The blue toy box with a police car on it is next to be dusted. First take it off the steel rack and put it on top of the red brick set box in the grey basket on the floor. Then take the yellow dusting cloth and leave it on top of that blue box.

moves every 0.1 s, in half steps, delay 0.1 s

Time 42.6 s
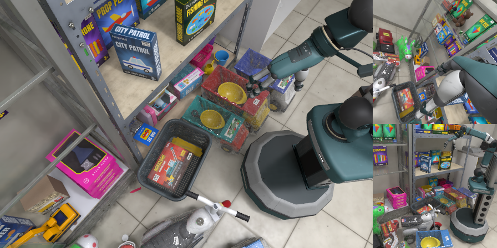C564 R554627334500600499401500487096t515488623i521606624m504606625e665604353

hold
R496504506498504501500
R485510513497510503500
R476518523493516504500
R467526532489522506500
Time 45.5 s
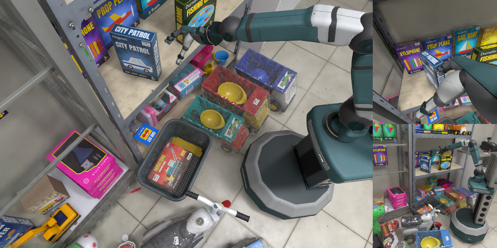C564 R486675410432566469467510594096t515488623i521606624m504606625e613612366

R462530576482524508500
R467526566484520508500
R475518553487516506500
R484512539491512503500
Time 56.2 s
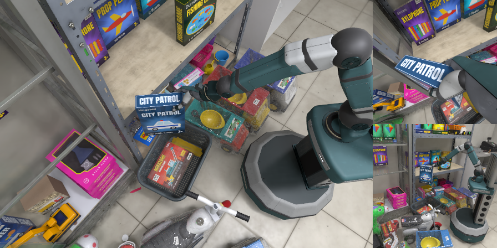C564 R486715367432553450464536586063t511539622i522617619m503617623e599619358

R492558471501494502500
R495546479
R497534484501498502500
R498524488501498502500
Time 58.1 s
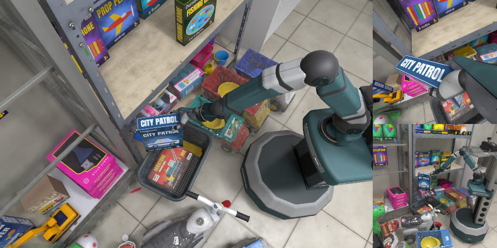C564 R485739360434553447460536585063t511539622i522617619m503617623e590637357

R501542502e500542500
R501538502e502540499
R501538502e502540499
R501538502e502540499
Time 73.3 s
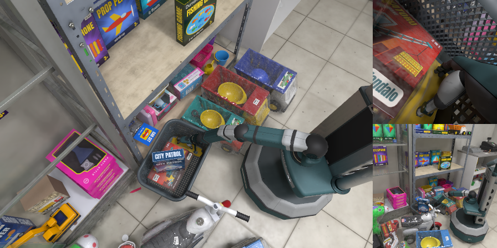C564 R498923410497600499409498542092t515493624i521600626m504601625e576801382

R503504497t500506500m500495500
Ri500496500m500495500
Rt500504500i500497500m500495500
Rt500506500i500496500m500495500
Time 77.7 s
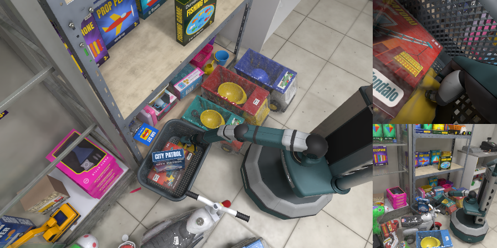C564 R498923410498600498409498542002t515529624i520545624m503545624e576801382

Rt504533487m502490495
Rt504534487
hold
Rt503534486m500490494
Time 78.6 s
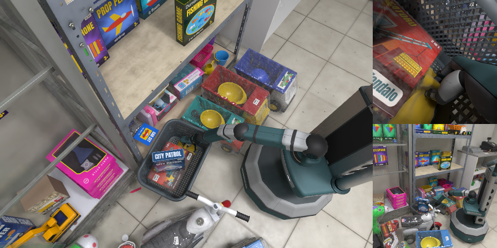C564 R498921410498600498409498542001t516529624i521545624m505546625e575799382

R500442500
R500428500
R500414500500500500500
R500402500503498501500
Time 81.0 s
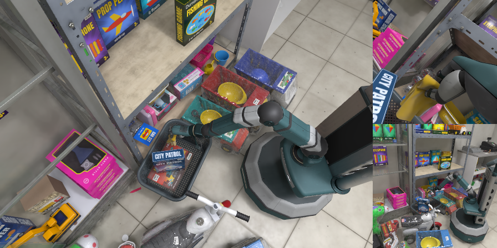C564 R478818383453588510414452518001t516529624i521545624m505546625e583717366

R439504417500486506500
R446504425500488506500
R456504437502490506500
R468502454501492504500t503534486
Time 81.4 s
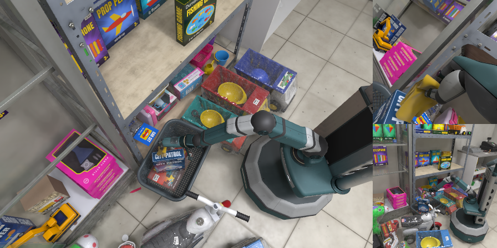C564 R464819364448585505415448508001t516529624i521545624m505546625e576725358

R479502469499494504500
R491502484
hold
R499498498
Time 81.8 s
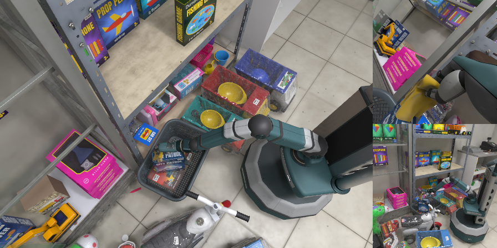C564 R461819360447585504416447506001t516529624i521545624m505546625e575727356

hold
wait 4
R514508504501500502500
R530516507502502506500
R534522508501502508500
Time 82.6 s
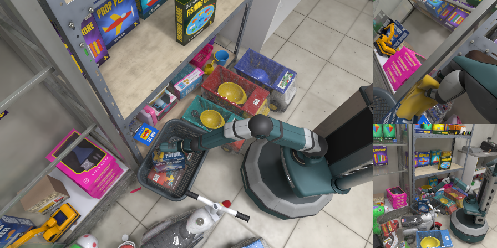C564 R464821361445583504417445506001t516530624i521545624m505546625e575727356

R532528508500502506500
R532532508500502506500
R530532509500502506500
R528534509502502506500
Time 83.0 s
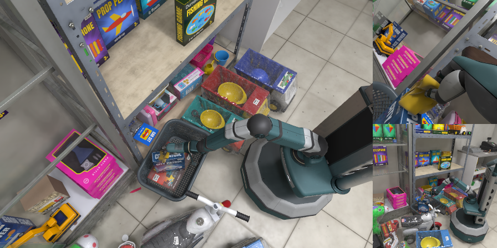C564 R470826362441581505420441507001t516530624i521545624m505546625e574728357

R526536508501502504500
R523534507499502504500
R521532506
R516526505501500502500
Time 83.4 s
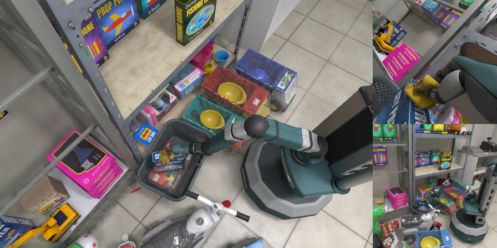C564 R476835364438579506422438508001t516530624i521545624m505546625e572733359

R512518504501500502500
R507510502
R503504501
hold
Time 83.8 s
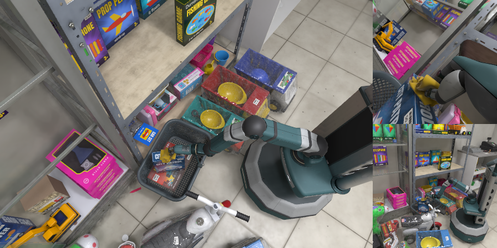C564 R478837365438578507422437508001t516530624i521545624m505546625e571735359

hold
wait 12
R496500506500500500500
R491502511499502498500
R492504513499502496500
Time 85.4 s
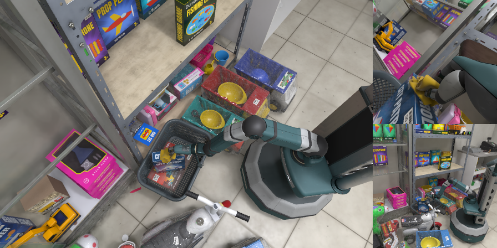C564 R477837366438578507422438509001t516530624i521545624m505546625e571735359

R495504510501502496500
R498502507
R499500503
hold
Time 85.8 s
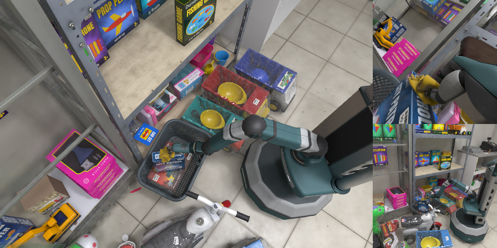C564 R476838368440580507421440509001t516530624i521545624m505546625e571735360

hold
R501496502t503533487i497481489
R503492501t501520494i499495497m499503499
R502490499t499491501i501525504m499529503
R502490499t499472501i501542503m500546502
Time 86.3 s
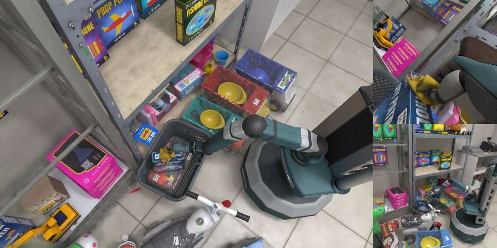C564 R477837368440580507421439509003t516532624i521549625m504550625e572734360

R504490501t500465500i499544499m500537499
R504492501t500477499i499525497m501519497
R503492501t500491499i499510498m500507498
R503490501
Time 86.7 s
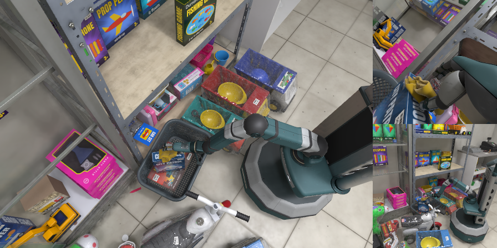C564 R477835368440580508421439509077t515500624i521593625m504592625e573732360

R509486501
R518480503
R527472504500502500500
R535464505
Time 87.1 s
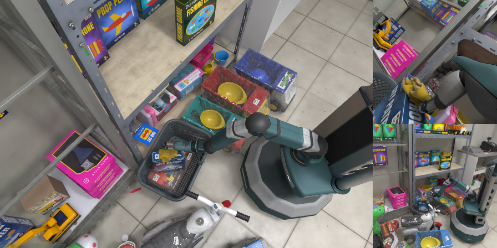C564 R479832368440580508421439510081t515499624i521595626m504594625e574729360

R546454506500502500500
R553444508500502500500
R555432507500504500500
R555422507
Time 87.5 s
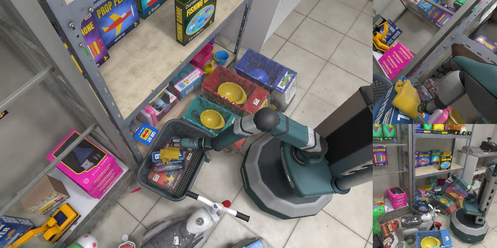C564 R489822370440579509421439511081t515499624i521595626m504594625e581718360

R551416508501504502500
R545418508
R538426506501502502500
R531438504501502502500
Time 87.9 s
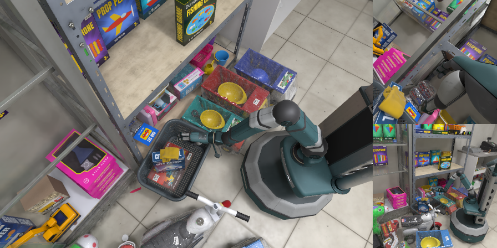C564 R501802371439578510423438513081t515499624i521595626m504594625e600700359

R522454503
R513468502501502502500
R507484502
hold
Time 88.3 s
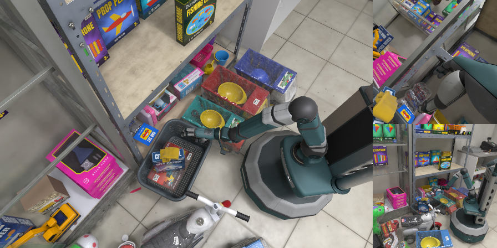C564 R506793372438577511424437513081t515499624i521595626m504594625e607695358

hold
R500500500500500500500
hold
hold
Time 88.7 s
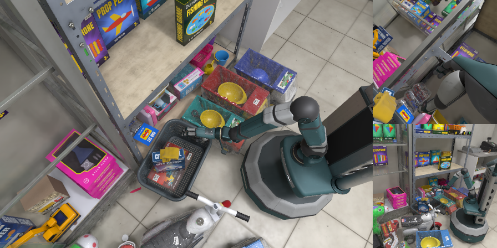C564 R506793372438577511424437513081t515499624i521595626m504594625e607695358

hold
hold
hold
hold
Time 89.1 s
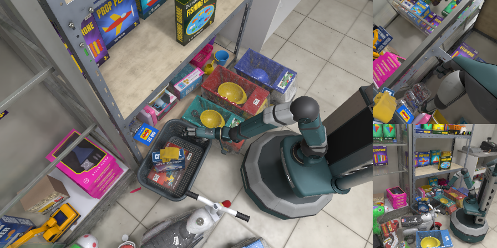C564 R506793372438577511424437513081t515499624i521595626m504594625e607695358

done
